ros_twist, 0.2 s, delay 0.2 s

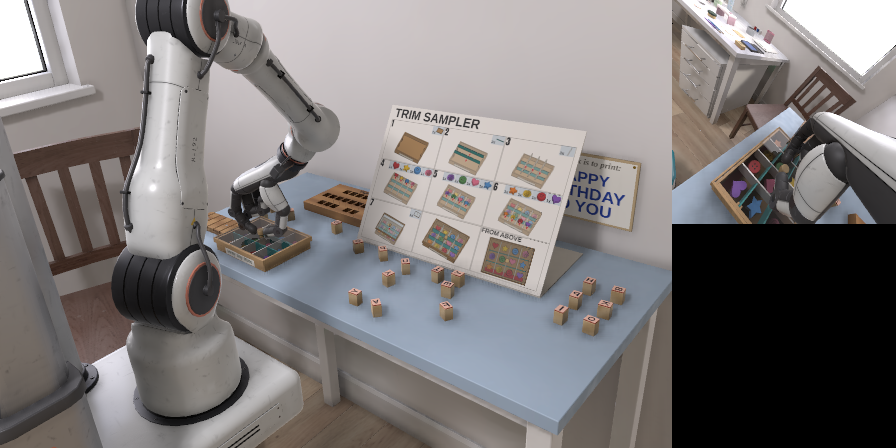R 441 288 34, -2 6 -100, -25 97 6, 8, tips 24 45 155, 26 84 157, 9 64 89, -14 61 80, -31 59 72. Base. Camera -289 -693 623, 63 64 -43, 68 -73 -8

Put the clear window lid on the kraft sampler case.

twist: {linear: {x: -0.002, y: 0.000, z: 0.074}, angular: {x: -0.06, y: -0.02, z: 0.00}}
gripper: {position: 0.016}
thumb: {thumb_x: 0.000, thumb_y: 0.006, thumb_z: 0.001}
index: {index_x: 0.000, index_y: 0.000, index_z: 0.000}
middle: {middle_x: 0.000, middle_y: -0.002, middle_z: 0.034}
ring: {ring_x: 0.001, ring_y: -0.007, ring_z: 0.026}
little: {little_x: 0.003, little_y: 0.000, little_z: 0.020}
cmd_vel: {linear: {x: 0.000, y: 0.000}, angular: {z: 0.00}}
